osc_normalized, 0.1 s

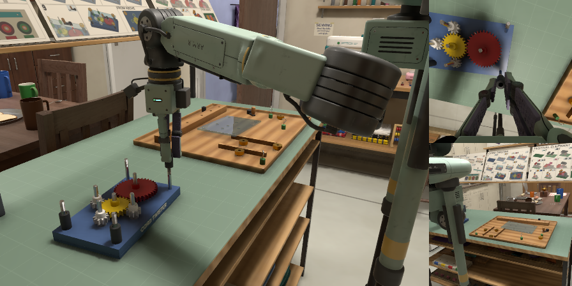R 556 262 112, 0 0 -100, 26 -97 0, 15. Base. Camera 166 795 384, 43 -83 -36, -88 -47 0

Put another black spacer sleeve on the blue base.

[0.000, 0.000, -0.019, 0.000, 0.000, 0.000, 0.86, 0.000, 0.000, 0.000]
